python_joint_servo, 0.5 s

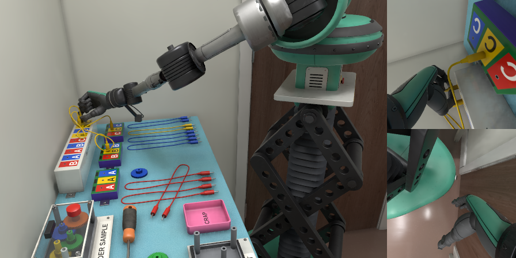R joints -3 21 -68 34 20 -20 51, -22 -271 450, -68 -6 -73, 73 -6 -68, 96, tips 15 -12 123, 21 106 124, 4 106 125, -13 107 122, -28 104 102. L joints 61 15 -88 45 -17 -45 36, 716 201 892, 55 73 -42, -81 58 -6, 0, tips 16 -36 105, 18 -57 108, 7 -45 63, -10 -43 56, -22 -42 51. Torso joints 349. Base. Camera -103 953 1319, 40 -81 -42, -90 -43 -3
right.servo_j([-0.057, 0.372, -1.191, 0.595, 0.351, -0.347, 0.886])
right.gripper.move(0.096)
right.move_thumb(0.015, -0.012, 0.123)
right.move_index(0.021, 0.106, 0.124)
right.move_middle(0.004, 0.106, 0.125)
right.move_ring(-0.013, 0.107, 0.122)
right.move_little(-0.028, 0.104, 0.102)
left.servo_j([1.073, 0.255, -1.542, 0.783, -0.302, -0.780, 0.628])
left.gripper.move(0.000)
left.move_thumb(0.016, -0.036, 0.105)
left.move_index(0.018, -0.057, 0.108)
left.move_middle(0.007, -0.045, 0.063)
left.move_ring(-0.010, -0.043, 0.056)
left.move_little(-0.022, -0.042, 0.051)
torso.move(0.349)
base.move(0.000, 0.000, 0.000)

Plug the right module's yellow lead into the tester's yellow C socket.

right.servo_j([-0.056, 0.377, -1.192, 0.607, 0.356, -0.356, 0.882])
left.servo_j([1.062, 0.230, -1.547, 0.728, -0.315, -0.752, 0.649])
left.move_thumb(0.021, -0.058, 0.092)
left.move_index(0.023, -0.035, 0.092)
left.move_little(-0.022, -0.041, 0.052)
